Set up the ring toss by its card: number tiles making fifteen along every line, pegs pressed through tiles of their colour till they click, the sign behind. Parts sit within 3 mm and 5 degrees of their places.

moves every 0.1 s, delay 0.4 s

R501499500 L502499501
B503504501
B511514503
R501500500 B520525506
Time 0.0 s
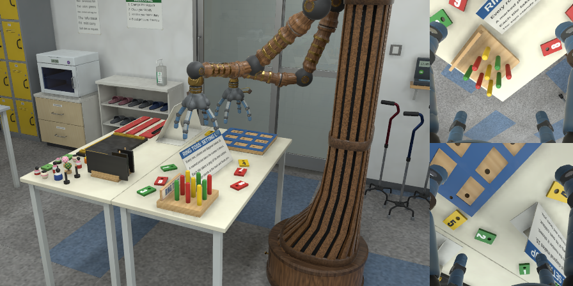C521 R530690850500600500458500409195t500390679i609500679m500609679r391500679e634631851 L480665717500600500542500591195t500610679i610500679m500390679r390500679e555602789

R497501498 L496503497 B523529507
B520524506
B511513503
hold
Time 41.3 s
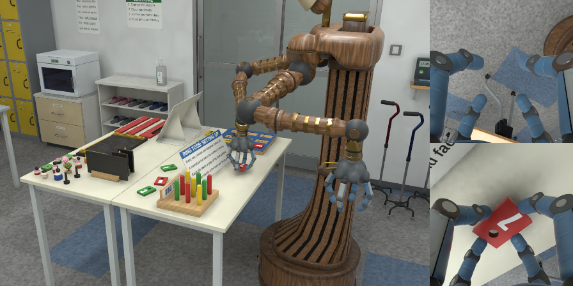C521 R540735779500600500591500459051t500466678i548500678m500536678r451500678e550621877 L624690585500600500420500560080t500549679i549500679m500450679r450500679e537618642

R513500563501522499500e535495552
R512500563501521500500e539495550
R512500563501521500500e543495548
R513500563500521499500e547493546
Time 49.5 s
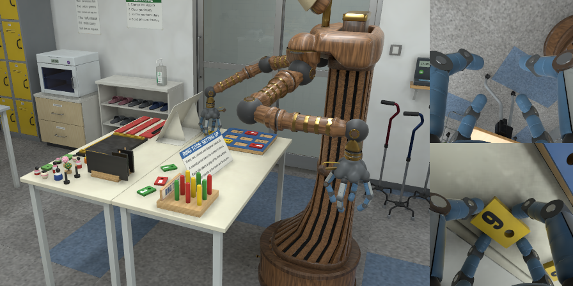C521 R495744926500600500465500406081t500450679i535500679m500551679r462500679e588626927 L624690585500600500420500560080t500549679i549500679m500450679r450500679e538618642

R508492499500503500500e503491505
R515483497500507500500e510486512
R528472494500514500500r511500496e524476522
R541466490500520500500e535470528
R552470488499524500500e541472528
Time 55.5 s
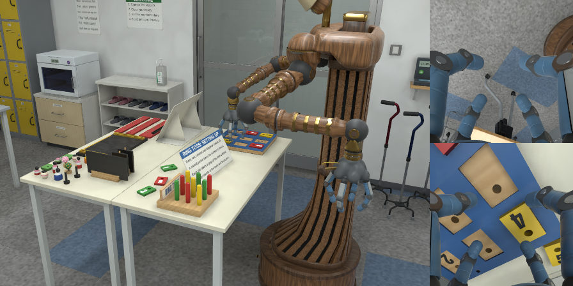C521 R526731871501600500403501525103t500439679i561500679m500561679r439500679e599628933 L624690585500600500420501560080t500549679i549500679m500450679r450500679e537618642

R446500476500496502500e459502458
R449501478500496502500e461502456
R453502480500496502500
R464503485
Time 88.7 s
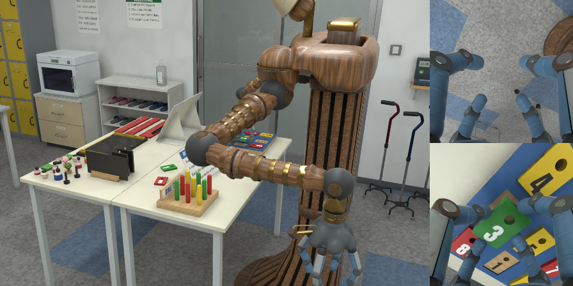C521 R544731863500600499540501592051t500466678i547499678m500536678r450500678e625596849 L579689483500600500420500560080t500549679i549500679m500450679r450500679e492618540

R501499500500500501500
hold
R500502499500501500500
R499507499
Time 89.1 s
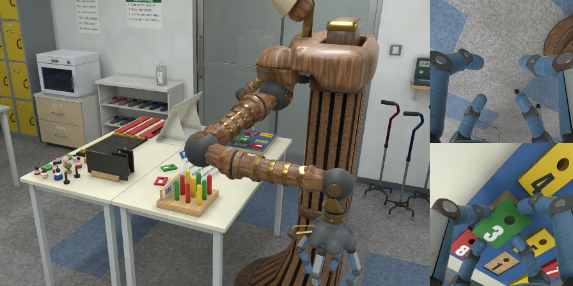C521 R544731863501600500540500592051t500466678i547499678m500536678r450500678e624596849 L579690483500600500420500560080t500549679i549500679m500450679r450500679e492618540

R500510500500501500500
R500510500500501500500e499512500
R500508499e504516499
R501505499e505513499
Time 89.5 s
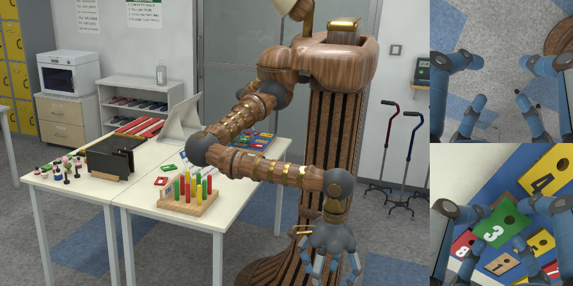C521 R544732863500600500541500591051t500466678i547499678m500536678r450500678e624597849 L579690483500600500420500560080t500549679i549500679m500450679r450500679e492618540

R502503500e504511499
hold
hold
R500500499
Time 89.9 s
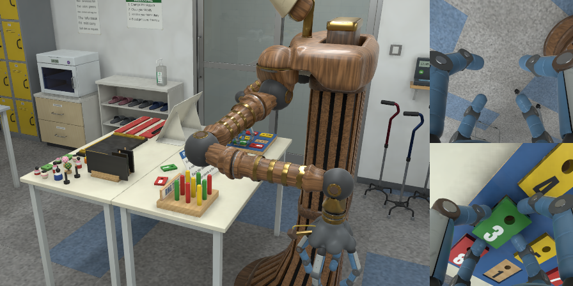C521 R544736863501600500542500591051t500466678i547499678m500536678r450500678e625603849 L579690483500600500420500560080t500549679i549500679m500450679r450500679e493618540

hold
R501500500t500503499i495500499m500494498r505500499
R501501500t500499500i499500500m500499500r501500500
R501502500i501500500m500501500r499500500
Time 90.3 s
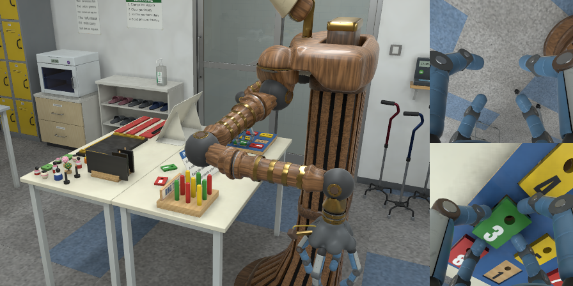C521 R544736863501600500542500591051t500466678i547499678m500536678r450500678e626604849 L579690483500600500420500560080t500549679i549500679m500450679r450500679e492618540

Rt500499500i501500500m500502500r498500500
Rt500498500i502500500m500502500r498500500
R501498500t500497500i503500500m500503500r498500500
R501494500t500487500i510500500m500512500r492500500
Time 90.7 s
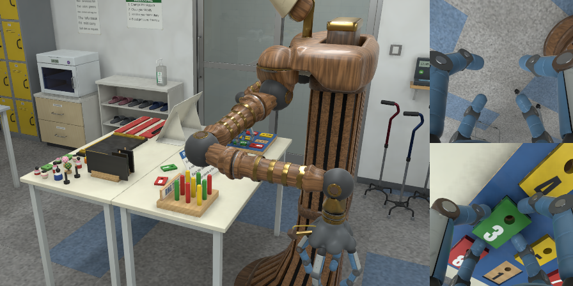C521 R544737863501600500542500591054t500464679i548499678m500537679r449500678e626604849 L579690483500600500420500560080t500549679i549500679m500450679r450500679e492618540

R500488500t500482500i515501500m500517500r486500500
R501483500t500481500i516501500m500519500r484500500
R501482499t500488500i510501500r490500500
R499476497i503500500r497500500e501483501
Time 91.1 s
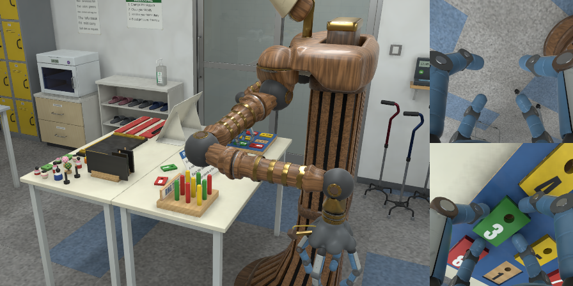C521 R544736863501600500542500591064t500458679i552499678m500542679r445500679e626604848 L579689483500600500420500560080t500549679i549500679m500450679r450500679e492618540

R494467492i498500500r501500500e499475500
R486460484500499500500i496500500r503500500e495472500
R476457473499498500500i496500500r504500500e488472500
R468456465499497500500r505500500e478475501
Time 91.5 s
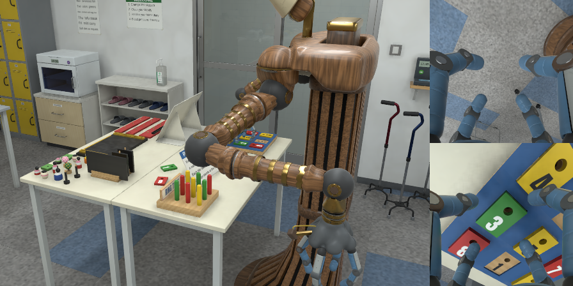C521 R543728862500600500542500591101t500440679i566500679m500560679r431500679e628598848 L579689483500600500420500560080t500549679i549500679m500450679r450500679e493618540

R462457458500497500500r505500500e472477501
R459460455500497500500r504500500e465478500
R459466454499497500500e461482499
R459475453499497500500e459490499
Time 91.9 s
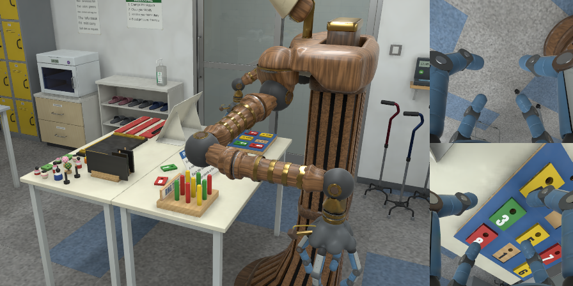C521 R533709852500600500539500592102t500439679i562500679m500561679r435500679e623586848 L579689483500600500420500560080t500549679i549500679m500450679r450500679e492618540

R460487454499496500500e453498498
R459496454499496500500e450504497
R459499455499497500500e447507494
R460500455500497500500e448508492
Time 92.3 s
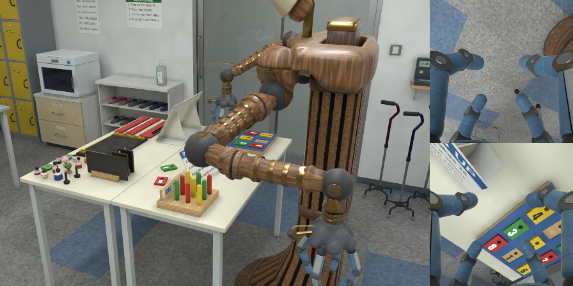C521 R515694831500600501535499594102t500439679i562500679m500561679r438500679e606577848 L579690483500600500420500560080t500549679i549500679m500450679r450500679e492618540

R460500454500496501500e449507489
R459499454500496501500e448508486
R460499455500497501500e448511483
R460499455499497501500e448509479
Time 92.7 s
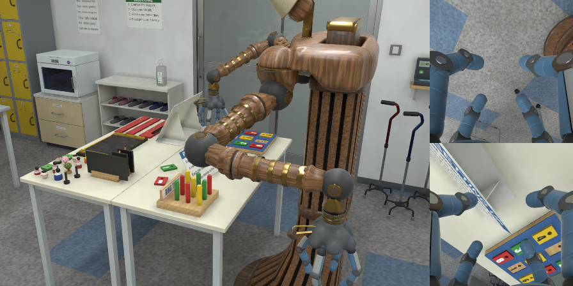C521 R496693811501600500530499595102t500439679i562500679m500561679r438500679e584579846 L579690483500600500420501560080t500549679i549500679m500450679r450500679e493618540

R460500455499497501500e449509476
R460499455500496501500e451510474
R460499455500496501500e452510471
R460499455500497501500e452510467
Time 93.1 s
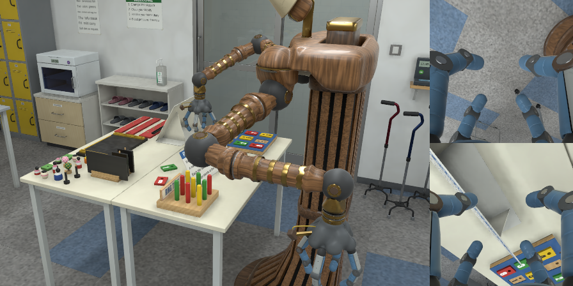C521 R477693791501600500526500597102t500439679i562500679m500561679r438500679e561583839 L579690483500600500420500560080t500549679i549500679m500450679r450500679e493618540

R460499455500497501500e455509465
R460500455500496501500e457510462
R460501454500496501500e458514459
R462504457500497501500e463514459
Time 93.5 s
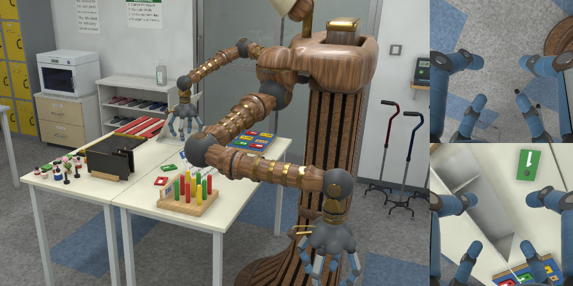C521 R458693771501600500521500598102t500439679i562500679m500561679r438500679e539587826 L579690483500600500420501560080t500549679i549500679m500450679r450500679e493618540

R466511462500498501500e468515460
R475521471500498501500
R484529482500498502500
R492537492
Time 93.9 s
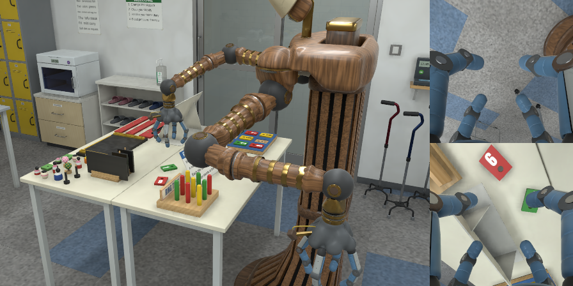C521 R440694751501600500515500599102t500439679i562500679m500561679r438500679e521592808 L579690483500600500420501560080t500549679i549500679m500450679r450500679e493618540

R498540498e494526489
R501542502e498524492
R502542502e497525491
R502538501e498524491
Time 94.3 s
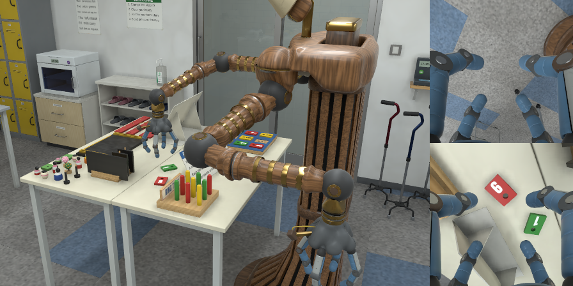C521 R431707741501600500513500599102t500439679i562500679m500561679r438500679e513602797 L579690483500600500420500560080t500549679i549500679m500450679r450500679e493618540

R502534501e498523491
R501523501e498516492
R502515501e500511495
R501507501e499506496
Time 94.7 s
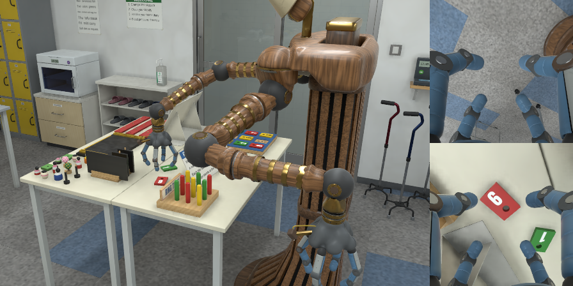C521 R431726741501600500513500599102t500439679i562500679m500561679r438500679e511613793 L579690483500600500420500560080t500549679i549500679m500450679r450500679e493619540

hold
R502500501
hold
hold
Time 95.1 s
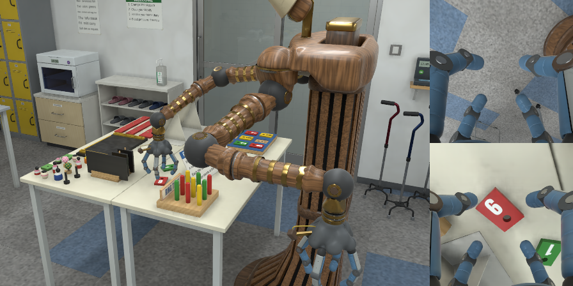C521 R431733741500600500513500599102t500439679i562500679m500561679r438500679e511618791 L579690483500600500420500560080t500549679i549500679m500450679r450500679e493618540

hold
hold
R502498501
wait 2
R501499500
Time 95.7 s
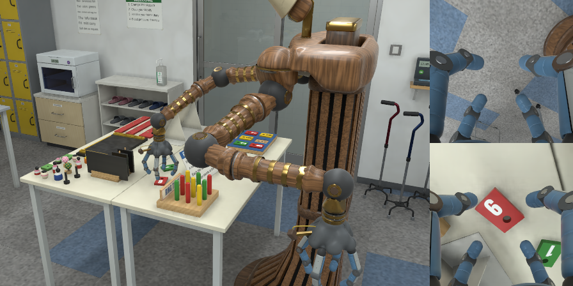C521 R431734741500600500513500599102t500439679i562500679m500561679r438500679e511618792 L579690483500600500420500560080t500549679i549500679m500450679r450500679e493618540

hold
R501501500t500503500i498500500m500497500r503500500
R501510500t500505500i495500500m500495500r505500500
R502519499r505500500
R502521499t500505500i495500500m500495500r505500500
R501517499t500505500i495500500m500495500r505500500
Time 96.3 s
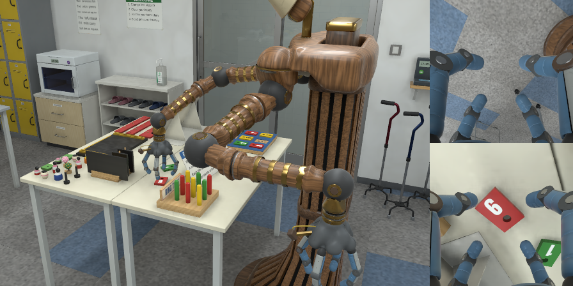C521 R431733741500600500513500599102t500439679i562500679m500561679r439500679e511617792 L579690483500600500420500560080t500549679i549500679m500450679r450500679e493618540

R501511499t500505500i495500500m500495500r505500500
R502506500t500505500i495500500m500495500r505500500e498503494
Rt500505500i495500500m500495500r505500500
R501499501t500505500i496500500m500495500r505500500
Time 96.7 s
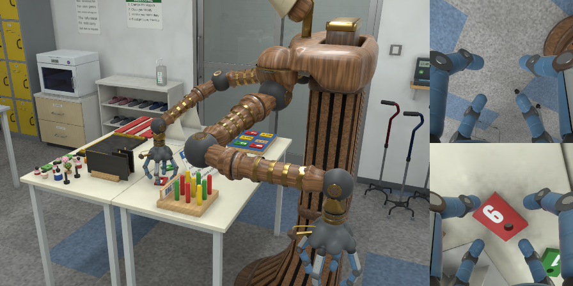C521 R431742741500600500513500599088t500447679i556500679m500554679r445500679e511624789 L579690483500600500420500560080t500549679i549500679m500450679r450500679e493618540

Rt500499500i496500500m499500500r505500500
Rt500499500i496500500r505500500
Ri496500500r505500500
Ri496500500r505500500
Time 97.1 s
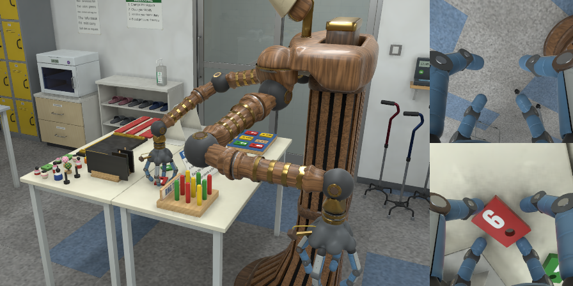C521 R432744741500600500513500599080t500451679i550500679m500550679r451500679e511624788 L579690483500600500420500560080t500549679i549500679m500450679r450500679e493618540

Ri496500500r505500500
Ri496500500m501500500r505500500
Ri496500500r505500500
Ri496500500r505500500
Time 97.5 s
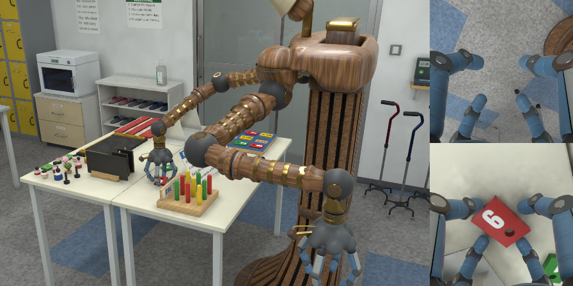C521 R432744741500600500513500599081t500450679i546500679m499551679r456500679e511624788 L579690483500600500420500560080t500549679i549500679m500450679r450500679e493618540

Ri496500500r505500500
R501499500i496500500r505500500
Ri496500500r505500500
Rt500502499i498500499m500497499r503500499
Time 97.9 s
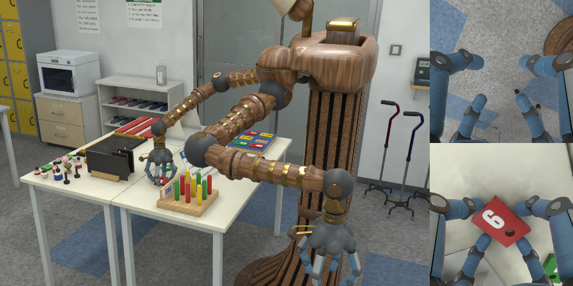C521 R432744741500600500513500599081t500450679i541500679m500551679r462500679e511624788 L579690483500600500420500560080t500549679i549500679m500450679r450500679e493618540

Rt500506499i494500498m500492498r507500497
R502498502t500508498i489500496m500488497r511500495
R503492507500499500500t500508497i488500495m499488496r512500494
R506483515500497500500
R511472529500494500500t500508498e512481528
R516466542499492500500m500489497r511500496e516474537
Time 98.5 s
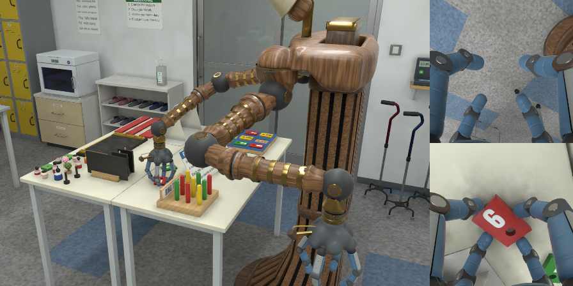C521 R432744741500600500513500599078t500452679i538500679m501549679r466500679e511624788 L579690483500600500420500560080t500549679i549500679m500450679r450500679e493618540

R520471553499490500500e524477542
R524481558500488499500e528486540
R525491560500487499500e529491536
R526498559500487499500e530495533
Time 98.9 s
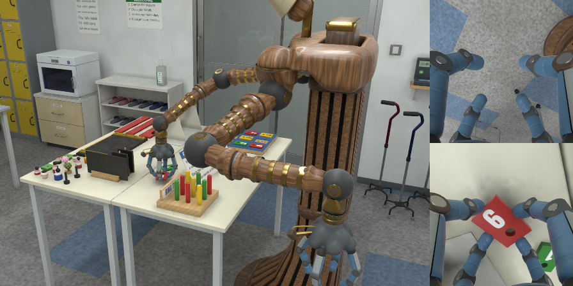C521 R435735750500600501506499600077t500452678i537500678m500549678r467500678e517616801 L579690483500600500420500560080t500549679i549500679m500450679r450500679e493618540

R527499559500488499500e533496532
R528499558500488499500e533496529
R529499557500488500500e533496527
R530500557500488500500e533496525
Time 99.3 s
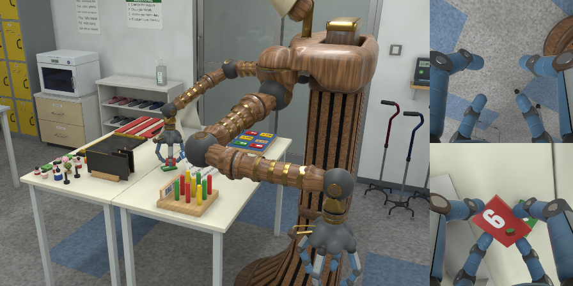C521 R445728775500600500488500599077t500452679i537500678m500549678r466500679e531610819 L579690483500600500420500560080t500549679i549500679m500450679r450500679e493618540

R531500556500488499500e535497523
R532498556500488499500e535497521
R533499555500488500500e534497519
R534500554500488500500e534497517
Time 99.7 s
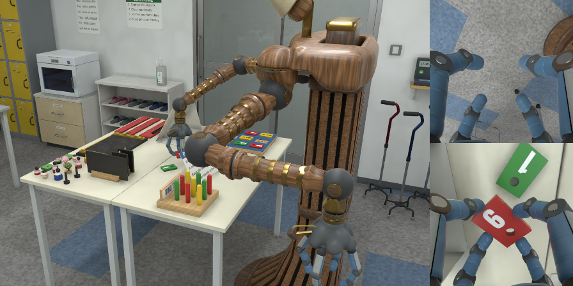C521 R456728797500600500471500596077t500452679i537500678m500549678r466500679e543608829 L579689483500600500420500560080t500549679i549500679m500450679r450500679e493618539

R535500553500488500500e533497515
R535500553500488500500e533499513
R536499552500488499500e535501512
R538499551501488499500e533500510
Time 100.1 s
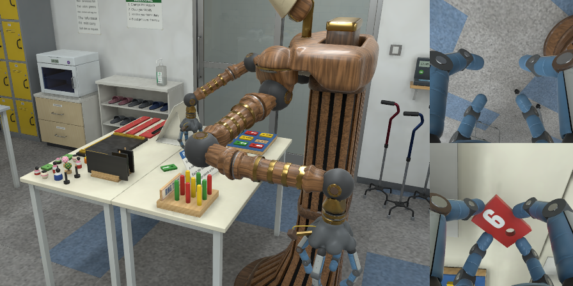C521 R471728825500600500451500587077t500452679i537500678m500549678r466500679e564606841 L579690483500600500420500560080t500549679i549500679m500450679r450500679e493618540

R539500551501487500500e534500509
R539498552500487500500e533498507
R542501549500488500500e533502506
R541499549500488500500e530503505
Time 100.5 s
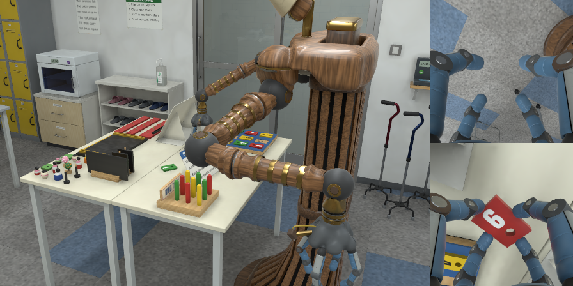C521 R487729848500600500436501577077t500452679i537500678m500549678r466500679e580606846 L579690483500600500420500560080t500549679i549500679m500450679r450500679e493619540

R543500548500488500500e528504504
R543500547501488500500e526504503
R541500544501489500500e524504501
R538503539500490500500e520509500
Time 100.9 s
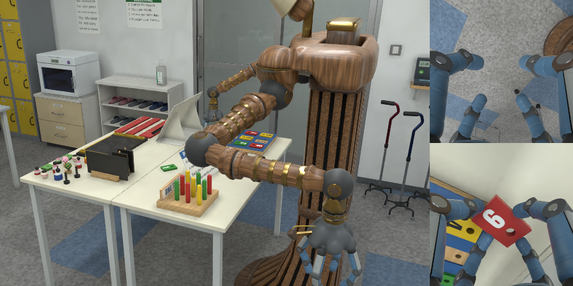C521 R505728870500600500422500563077t500452679i537500678m500549678r466500679e595606849 L579689483500600500420500560080t500549679i549500679m500450679r450500679e493619540

R530504530500492500500e512508500
R521505520501494499500
R510503510
R504501503t500509497i490499496m501489497
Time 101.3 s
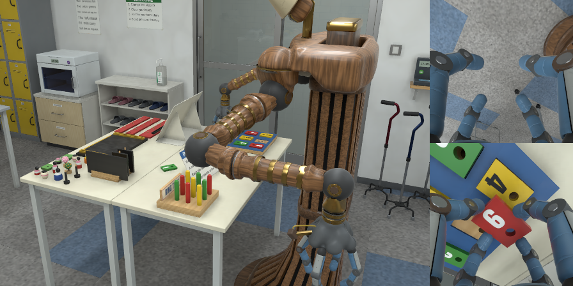C521 R521729888500600500413500549077t500452679i537500678m500549678r466500679e604607850 L579689483500600500420500560080t500549679i549500679m500450679r450500679e493618540

R501500499
hold
hold
hold
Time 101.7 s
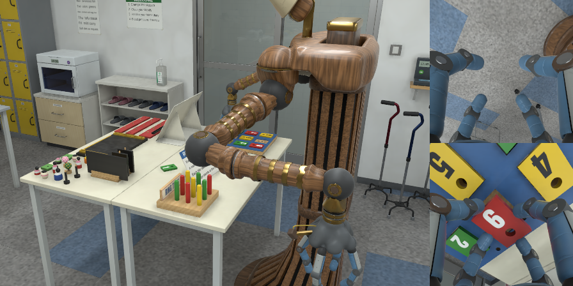C521 R531731898500600500409500541077t500452679i537500678m500549678r466500679e608610849 L579689483500600500420500560080t500549679i549500679m500450679r450500679e493618540

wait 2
R500499499500499501500
hold
R501500499
hold
